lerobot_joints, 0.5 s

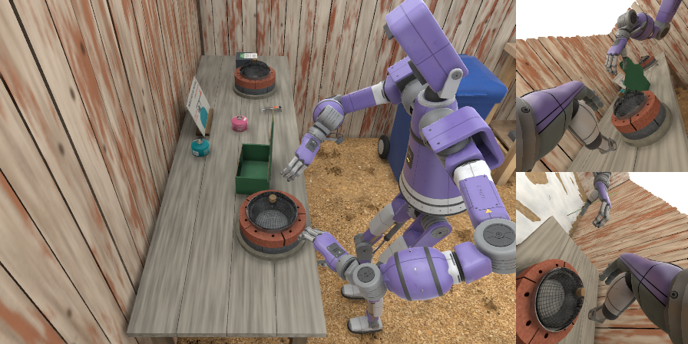R joints 66 25 -59 121 32 -71 -6, 465 52 282, 57 -3 -82, 26 95 15, 61, tips 15 9 125, 21 84 126, 4 84 126, -12 85 122. L joints 64 89 -78 94 -2 47 66, 416 343 236, 36 -45 -82, -43 70 -57, 70, tips 15 -5 124, 21 -89 125, 4 -89 125, -13 -90 122. Torso joints 512. Base. Camera 589 975 1109, -1 -74 -67, -100 0 1
{"right_j1.pos": 65.8, "right_j2.pos": 24.9, "right_j3.pos": -58.7, "right_j4.pos": 120.8, "right_j5.pos": 32.0, "right_j6.pos": -71.2, "right_j7.pos": -6.3, "right_grip.pos": 63, "right_thumb_x.pos": 15.4, "right_thumb_y.pos": 8.6, "right_thumb_z.pos": 124.7, "right_index_x.pos": 21.3, "right_index_y.pos": 84.5, "right_index_z.pos": 125.9, "right_middle_x.pos": 4.2, "right_middle_y.pos": 84.0, "right_middle_z.pos": 125.7, "right_ring_x.pos": -12.3, "right_ring_y.pos": 84.6, "right_ring_z.pos": 121.7, "left_j1.pos": 64.0, "left_j2.pos": 89.5, "left_j3.pos": -77.7, "left_j4.pos": 93.9, "left_j5.pos": -2.0, "left_j6.pos": 46.6, "left_j7.pos": 65.8, "left_grip.pos": 72, "left_thumb_x.pos": 15.1, "left_thumb_y.pos": -4.6, "left_thumb_z.pos": 124.1, "left_index_x.pos": 20.8, "left_index_y.pos": -89.2, "left_index_z.pos": 125.4, "left_middle_x.pos": 3.6, "left_middle_y.pos": -89.2, "left_middle_z.pos": 124.9, "left_ring_x.pos": -12.6, "left_ring_y.pos": -89.7, "left_ring_z.pos": 121.9, "t1.pos": 512.1, "forward.pos": 0.0, "left.pos": 0.0, "turn_left.pos": 0.0}

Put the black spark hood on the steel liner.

{"right_j1.pos": 62.6, "right_j2.pos": 32.4, "right_j3.pos": -56.4, "right_j4.pos": 135.4, "right_j5.pos": 32.8, "right_j6.pos": -76.9, "right_j7.pos": -2.1, "right_grip.pos": 63, "right_thumb_x.pos": 15.4, "right_thumb_y.pos": 9.6, "right_thumb_z.pos": 124.7, "right_index_x.pos": 21.3, "right_index_y.pos": 84.7, "right_index_z.pos": 125.9, "right_middle_x.pos": 4.2, "right_middle_y.pos": 84.1, "right_middle_z.pos": 125.6, "right_ring_x.pos": -12.2, "right_ring_y.pos": 84.8, "right_ring_z.pos": 121.7, "left_j1.pos": 64.1, "left_j2.pos": 89.5, "left_j3.pos": -77.6, "left_j4.pos": 93.9, "left_j5.pos": -2.1, "left_j6.pos": 46.5, "left_j7.pos": 65.9, "left_grip.pos": 73, "left_thumb_x.pos": 15.2, "left_thumb_y.pos": -4.5, "left_thumb_z.pos": 124.1, "left_index_x.pos": 20.7, "left_index_y.pos": -89.8, "left_index_z.pos": 125.3, "left_middle_x.pos": 3.7, "left_middle_y.pos": -89.4, "left_middle_z.pos": 124.9, "left_ring_x.pos": -12.5, "left_ring_y.pos": -90.4, "left_ring_z.pos": 121.8, "t1.pos": 512.1, "forward.pos": 0.1, "left.pos": 0.0, "turn_left.pos": 0.0}
